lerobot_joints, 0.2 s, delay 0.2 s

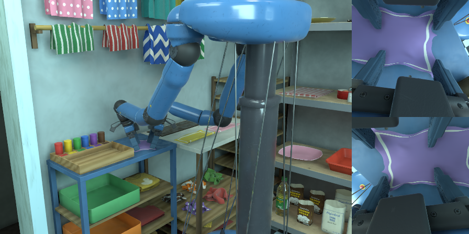R joints -20 12 92 12 -88 -36, 524 -8 747, 18 29 -94, 84 -55 0, 88. L joints -11 32 61 17 -103 -119, 562 60 747, -22 -24 -94, -74 68 0, 93. Torso joints 598. Base. Camera -752 1151 1323, 66 -71 -24, -73 -68 -1
{"right_j1.pos": -19.6, "right_j2.pos": 12.0, "right_j3.pos": 92.0, "right_j4.pos": 12.1, "right_j5.pos": -88.1, "right_j6.pos": -35.9, "right_grip.pos": 94, "left_j1.pos": -10.8, "left_j2.pos": 32.1, "left_j3.pos": 61.3, "left_j4.pos": 16.8, "left_j5.pos": -103.4, "left_j6.pos": -119.3, "left_grip.pos": 99, "t1.pos": 598.2, "forward.pos": 0.0, "left.pos": 0.0, "turn_left.pos": 0.0}

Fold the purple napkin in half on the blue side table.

{"right_j1.pos": -18.2, "right_j2.pos": 12.3, "right_j3.pos": 91.2, "right_j4.pos": 12.7, "right_j5.pos": -89.9, "right_j6.pos": -40.6, "right_grip.pos": 95, "left_j1.pos": -9.8, "left_j2.pos": 30.4, "left_j3.pos": 63.1, "left_j4.pos": 17.0, "left_j5.pos": -102.1, "left_j6.pos": -115.5, "left_grip.pos": 100, "t1.pos": 597.4, "forward.pos": -0.1, "left.pos": 0.0, "turn_left.pos": 0.0}
